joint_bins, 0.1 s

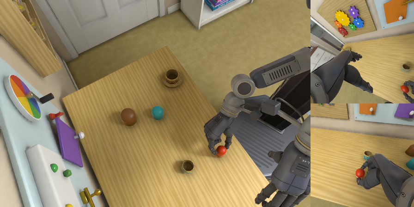R joints 72 -36 -31 99 32 -42 -28, 393 -163 54, 28 47 -84, 87 -50 0, 17, tips 14 25 124, 15 69 125, 7 44 65, -10 43 57, -22 41 52. L joints -64 37 27 97 -42 -96 36, 462 -47 289, 3 -7 -100, -97 -25 -1, 96, tips 15 12 123, 21 -106 124, 4 -106 125, -13 -107 122, -28 -104 102. Torso joints 664. Camera 659 -184 898, -30 -29 -91, -60 80 -6

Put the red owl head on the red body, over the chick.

128 128 128 128 128 128 128 48 128 126 128 128 130 128 128 128 128 128 128 128 128 128 128 128 128 128 128 128 128 128 255 128 128 128 128 128 128 128 128 128 128 128 128 128 128 128 128
